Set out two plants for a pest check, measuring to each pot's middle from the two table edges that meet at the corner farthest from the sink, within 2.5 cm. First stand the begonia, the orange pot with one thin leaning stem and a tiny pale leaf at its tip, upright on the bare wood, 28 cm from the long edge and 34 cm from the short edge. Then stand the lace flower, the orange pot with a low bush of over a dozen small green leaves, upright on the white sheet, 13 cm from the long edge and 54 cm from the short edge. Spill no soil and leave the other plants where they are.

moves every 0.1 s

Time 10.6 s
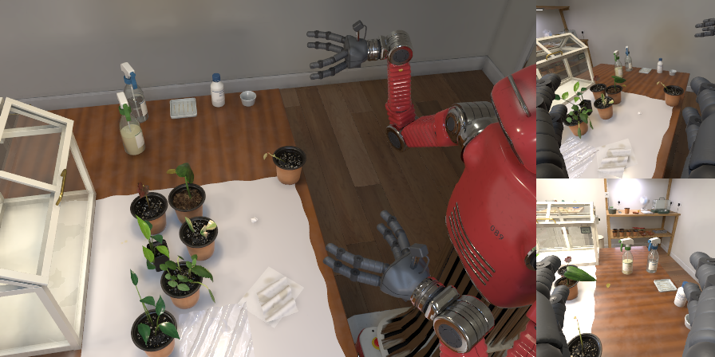C547 R531693551401510499499496600126t518426647i518574647m482574647r482426647e612766552 L545693393437507577578511562126t518574647i518426647m482426647r482574647e605764325

R501499500 L501499500
R501503501
R502511503500499498500
R503524505500498496500
R505536506501496493500
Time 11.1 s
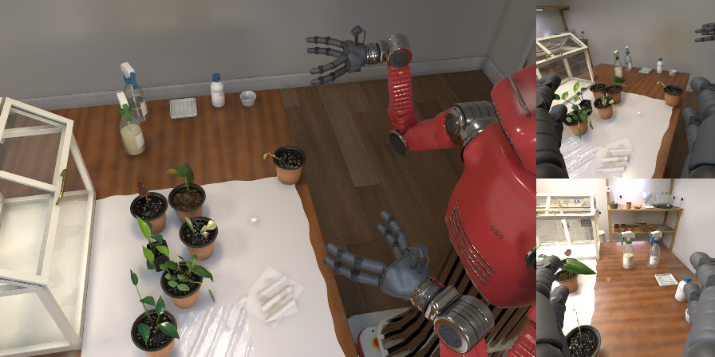C547 R532700552401514498497496600126t518426647i518574647m482574647r482426647e615769550 L545693393437507577578511562126t518574647i518426647m482426647r482574647e605764325

R507545504501495490500
R510551500501493487500
R512552495502492486500e527513486
R514552491502492484500e526510488
R514551487502492484500e526507490
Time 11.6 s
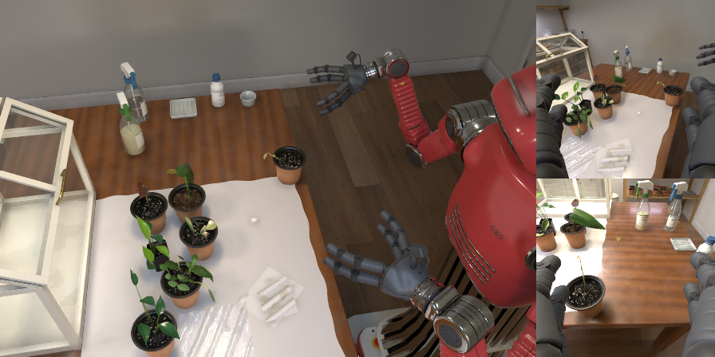C547 R538727550408537487484495599126t518426647i518574647m482574647r482426647e628776542 L545693393437507577578511562126t518574647i518426647m482426647r482574647e605764325

R515550485502491483500e527504492
R515550482501491484500e526504491
R514548480501492484500e525503490
R512547479501494486500e523505487
R510544479501494489500e521505484
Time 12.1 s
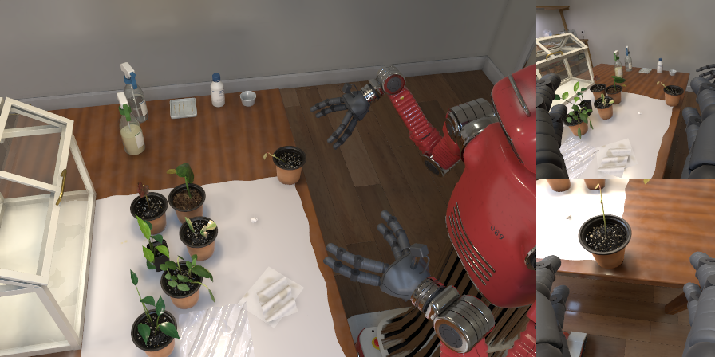C547 R545753540423560476470499595126t518426647i518574647m482574647r482426647e641778537 L545693393437507577578511562126t518574647i518426647m482426647r482574647e605764325

R506540480501496492500e518507482
R501532482501497495500e513507482
R497522487
R495514491
R495506496
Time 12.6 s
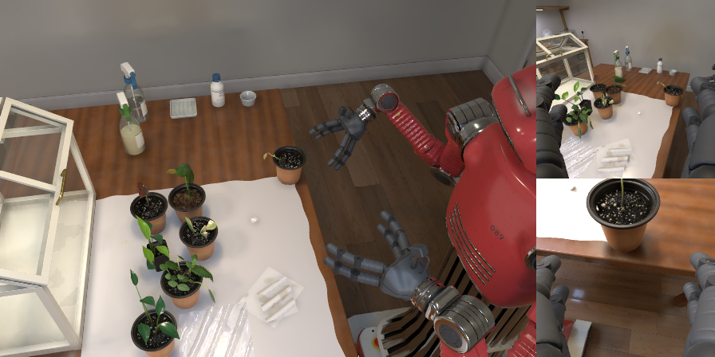C547 R545767533428564474466500594126t518426647i518574647m482574647r482426647e647781529 L545693393437507577578511562126t518574647i518426647m482426647r482574647e605764325

hold
R500499500
hold
hold
R500499500
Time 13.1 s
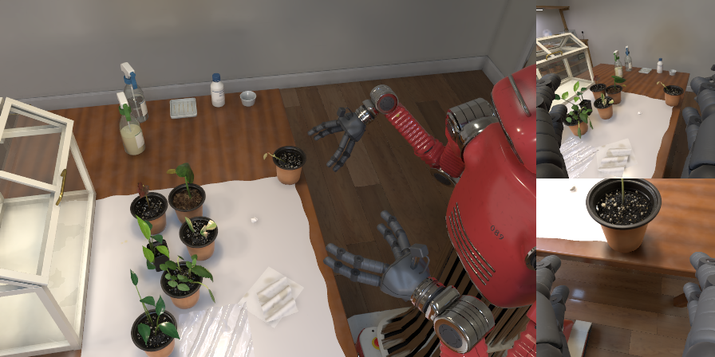C547 R544767533428564474466500594126t518426647i518574647m482574647r482426647e647782528 L545693393437507577578511562126t518574647i518426647m482426647r482574647e605764325

R499500499t500502500i500498500m500498500r500502500
R492502497t500505500i500495500m500495500r500505500
R484506494t500508500i500492500m500492500r500508500
R472511490t500510500i500490500m500490500r500510500
R464514487t500510500i500490500m500490500r500510500e475506496
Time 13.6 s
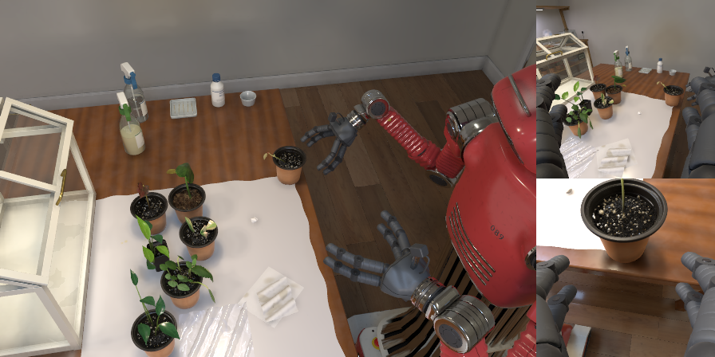C547 R536771529428564474466500594110t518437647i518563647m482563647r482437647e643782528 L545693393437507577578511562126t518574647i518426647m482426647r482574647e605764325

R463515487t500508500i500490500m500490500r500510500e473507494
R467513488t500506500i500496500m500496500r500504500e476505494
R473510490t500504500i500496500m500496500r500504500e481503496
R479507492t500499501i500493501m500493501r500507501e485502496
R486505495t500511501i500474499m500474499r500526499
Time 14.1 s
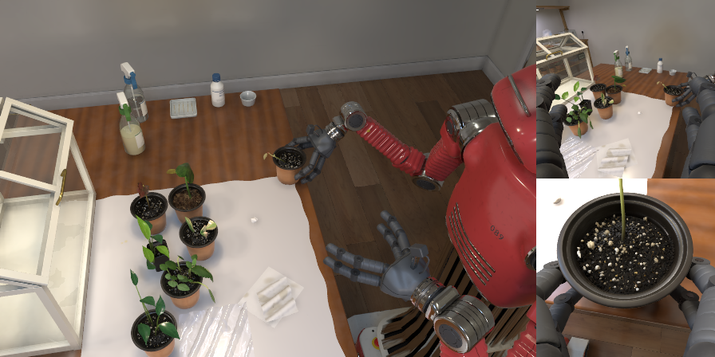C547 R521777524428564474466500594093t518444648i518552647m482552647r482448647e631785526 L545693393437507577578511562126t518574647i518426647m482426647r482574647e605764325

R491503497t500499499i500500499m500500499r500500499
R496501499t500502499i500501499m500501499r500499499
Rt500496499i500514499m500513499r500486499
Ri500507500r500493500
Rr500495500
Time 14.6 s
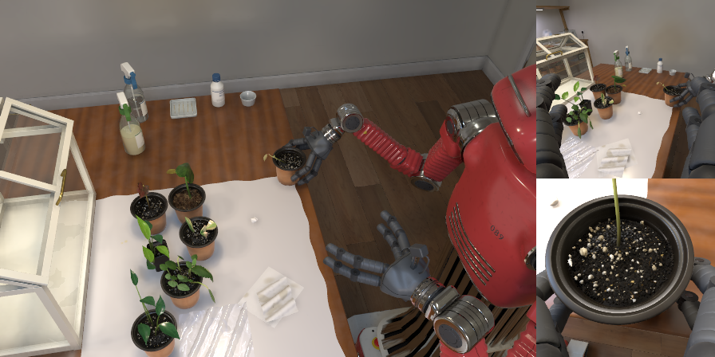C547 R519778524428564474466500594093t518445647i518555647m482553646r482445647e629785526 L545693393437507577578511562126t518574647i518426647m482426647r482574647e605764325

hold
hold
R501498500
hold
R501498500
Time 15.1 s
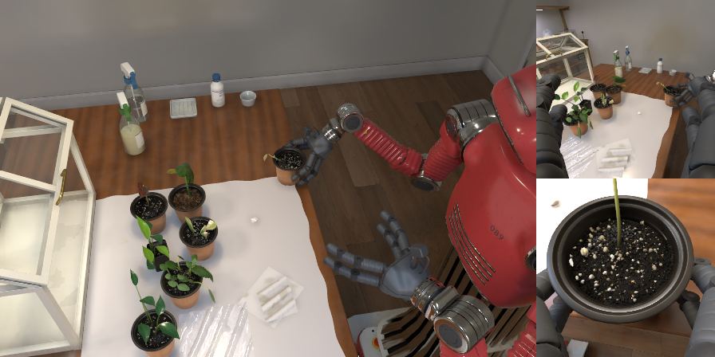C547 R519778524428564474466500594094t518445647i518555647m482554646r482445647e629785526 L545693393437507577578511562126t518574647i518426647m482426647r482574647e605764325

hold
hold
Rt500505500i500499500m500497501r500502500
Rt500509500i500495500m500493501r500505500
Rt500511500i500492500m500490500r500508500
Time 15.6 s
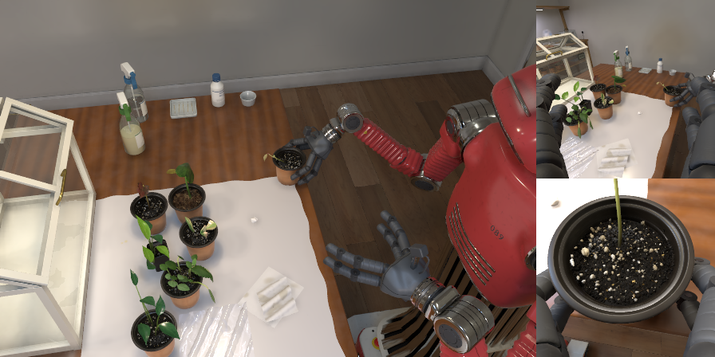C547 R520778524428564474466500594085t518451647i518553647m482550647r482448647e629785526 L545693393437507577578511562126t518574647i518426647m482426647r482574647e605764325

Rt500509500i500489500m500489500r500510500
Ri500489500m500489500r500511500
Rt500492500i500501500m500495500r500511500
Rm500501500r500505500
Rt500498500i500499500m500499500r500501500
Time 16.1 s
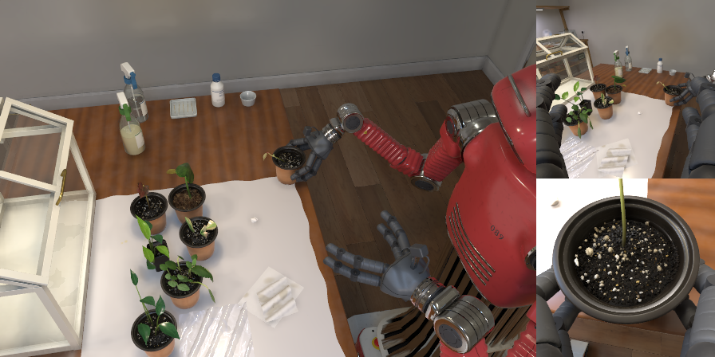C547 R520778524428564474466500594084t518449647i518549647m482542647r482460647e629785526 L545693393437507577578511562126t518574647i518426647m482426647r482574647e605764325

Rt500507500i500491500m500491499r500507499
Rt500512499i500483499m500484498r500514498
Rt500513499i500481498m500481497r500518497
Rm500483497
hold
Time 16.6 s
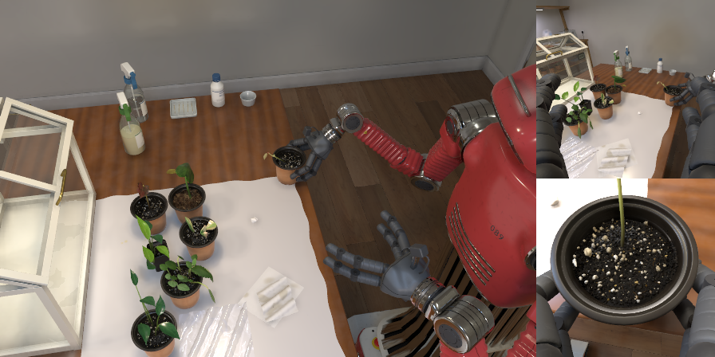C547 R520778524428564474466500594074t518454647i518544647m482538646r482461646e629785526 L545693393437507577578511562126t518574647i518426647m482426647r482574647e605764325

R500498500
hold
hold
R500497500
R499490501
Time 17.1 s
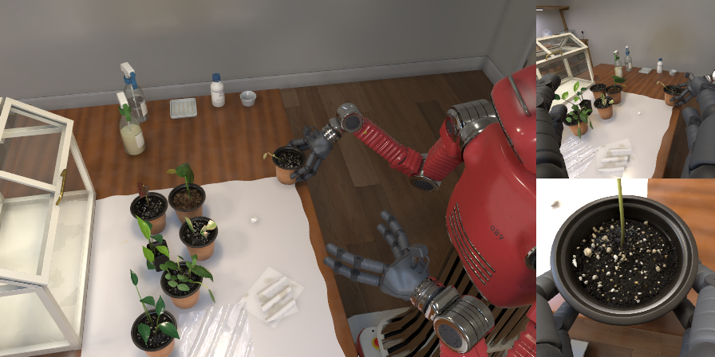C547 R519778524428564474466500594074t518454647i518544647m482538646r482461646e629785526 L545693393437507577578511562126t518574647i518426647m482426647r482574647e605764325

R495481502
R483473506500501500500
R469471511500502500500e458489515
R456474516500505500500e450487512
R450481517500508500500e451486507
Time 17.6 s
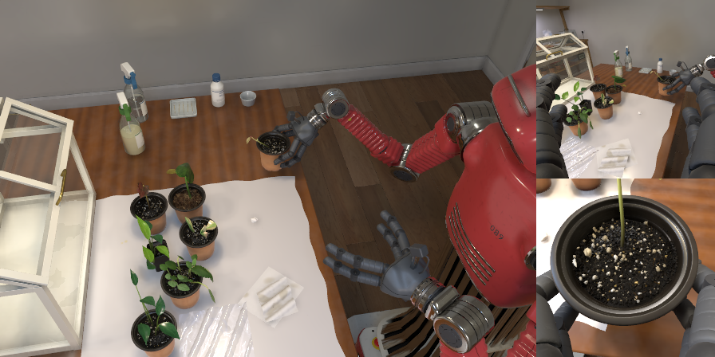C547 R505766528427565478471500596074t518454647i518544647m482538646r482461646e613780532 L545693393437507577578511562126t518574647i518426647m482426647r482574647e605764325

R453488516500509501500e459488503
R456492515500509501500e464489499
R466495512500508501500
R474495509500507501500
R477497508500507500500
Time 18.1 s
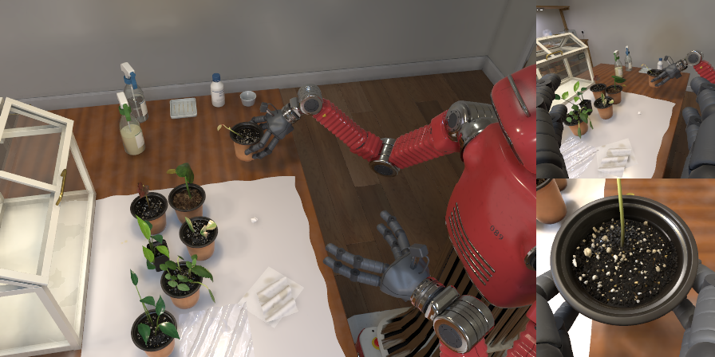C547 R486763535424564488484500599074t518454647i518544647m482538646r482461646e596774532 L545693393437507577578511562126t518574647i518426647m482426647r482574647e605764325

R473498509500507500500
R463500512500508501500e473490492
R454502515500510501500e469483497
R453508515500509500500e472480503
R458513515500507500500e478479508
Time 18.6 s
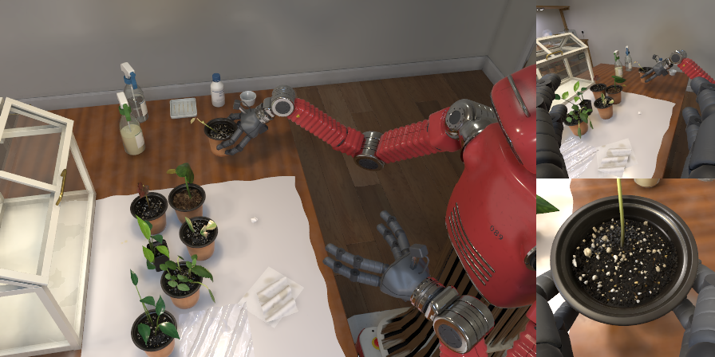C547 R464766542424565499499500600074t518454647i518544647m482538646r482461646e582767532 L545693393437507577578511562126t518574647i518426647m482426647r482574647e605764325

R471521511e490487508
R484523507 L501498500
R495522503
R499515500
R501510499501500501500
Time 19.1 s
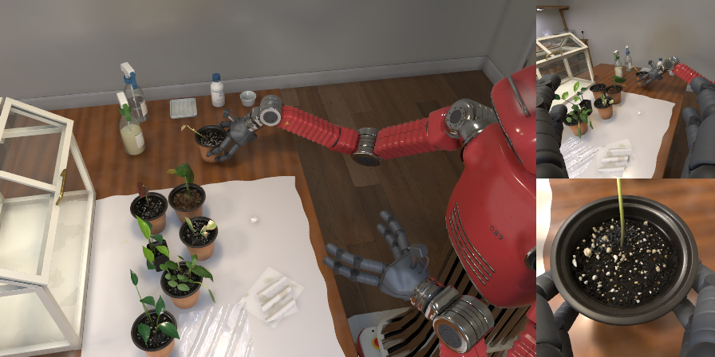C547 R458777544424565500500500600074t518454647i518544647m482538646r482461646e580764533 L545693393437507577578511562126t518574647i518426647m482426647r482574647e605764325

R501506500
R501502500
hold
hold
hold
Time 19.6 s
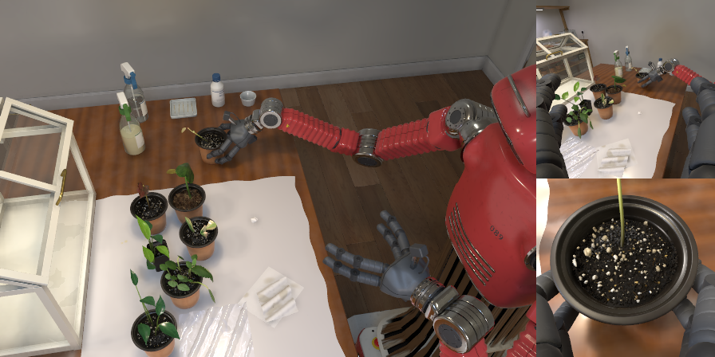C547 R458778544423564501500500600074t518454647i518544647m482538646r482461646e580765533 L545693393437507577578511562126t518574647i518426647m482426647r482574647e605764325

hold
R501499500t500509500i500486499m500486498r500515498
Rt500504500i500494500m500494500r500506500
Rt500499500i500501500m500501500r500499500
hold
Rt500499500r500499500
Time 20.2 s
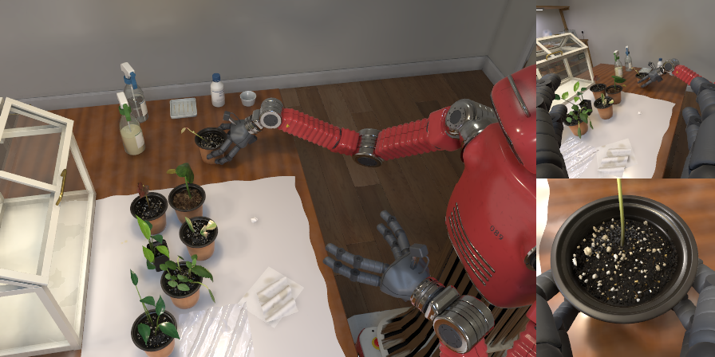C547 R458778544423564501500500600078t519452647i518546647m482540647r482459647e581765533 L545693393437507577578511562126t518574647i518426647m482426647r482574647e605764325

Ri500501500m500501500
Rt500498500i500502500m500502500r500498500
Rt500494500i500506500m500508500r500492500
Rt500493500i500506500m500511500r500488500
Rt500496500i500504500r500491500
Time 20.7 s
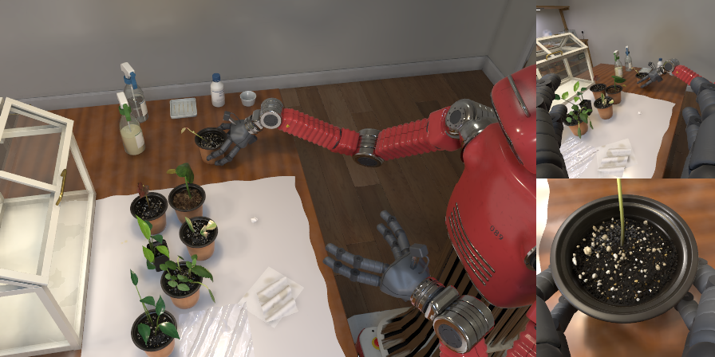C547 R458778544423564501500500600090t519446647i518552647m482549647r482451647e581765533 L545693393437507577578511562126t518574647i518426647m482426647r482574647e605764325

Rt500501500i500501500
hold
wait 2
R505496500t500499500i500502500m500502500r500498500 L496504501500499499500
R511494500t500495500i500505500m500506500r500494500 L490511503499498498500
R519491500t500492500i500509500m500509500r500491500 L481522506499495497500
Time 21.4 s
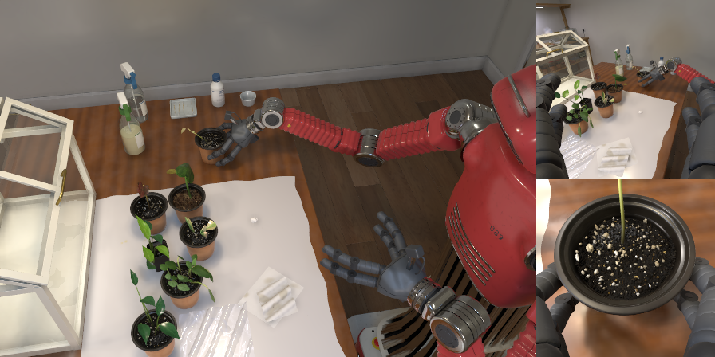C547 R460777544423564501501500600092t519446647i518554647m482554647r482446647e582765534 L543695394436508577577511563126t518574647i518426647m482426647r482574647e605765326

R526488500t500490500i500511500m500511500r500489500e519508506 L475530508498493495500
R534485501t500489500i500511500m500511500r500489500e524510508 L470536509497490493500
R540482501t500490500i500511500m500511500r500489500e528510511 L467538509497488492500
R545478502t500492501i500510500m500510500r500490500e531508514 L466539510496487491500
R546474505t500494500e530504515 L465539510496486489500
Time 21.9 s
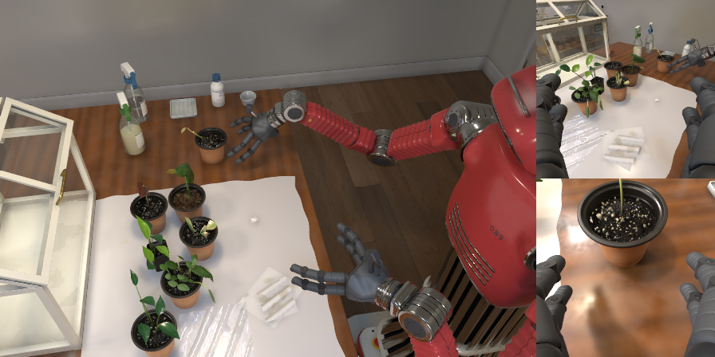C547 R477770545423564501501500600126t519429647i518572647m482571647r482428647e595770539 L527714398426520564566505575126t518574647i518426647m482426647r482574647e607771333

R537473513e522498515 L466538510496485489500
R525473522 L467538510496485489500
R513474532 L466538510495485489500e489505528
R505475540 L465538510495485489500e487503530
R499480539 L466537511496485489500e487501530
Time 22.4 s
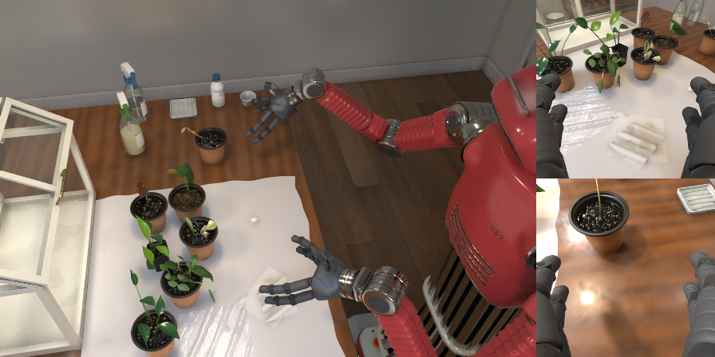C547 R489757557423564500500500600126t519426647i518574647m482574647r482426647e601766548 L508735402418539542545500589126t518574647i518426647m482426647r482574647e601773347

R497483534 L465538510496485490500
R497488525 L464539511496486490500e480487506
R498492517 L464538511496488491500e471470479
R500496507 L464535508497490493500e469462472
L466533506498492494500e472466484
